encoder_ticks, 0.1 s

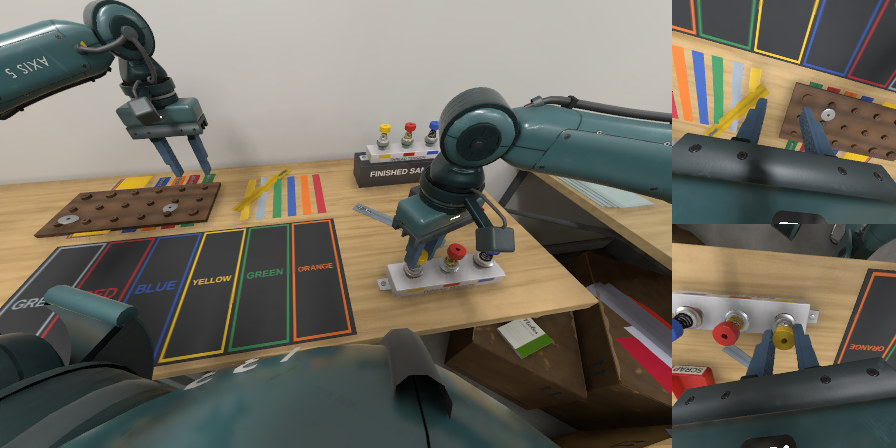R joints 98 27 -86 115 99 -94 47, 362 -55 84, 0 -1 -100, -65 76 -1, 24. L joints 125 72 -109 99 -77 102 -129, 417 403 145, 0 -1 -100, -42 91 -1, 43. Torso joints 253. Base. Head 15 45. Camera 108 21 383, 68 18 -71, 26 -97 0
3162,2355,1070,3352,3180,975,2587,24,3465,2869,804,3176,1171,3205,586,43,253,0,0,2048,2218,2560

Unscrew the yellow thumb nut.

3142,2347,1090,3345,3172,955,2294,0,3464,2869,804,3175,1171,3205,585,43,253,0,0,2048,2218,2560
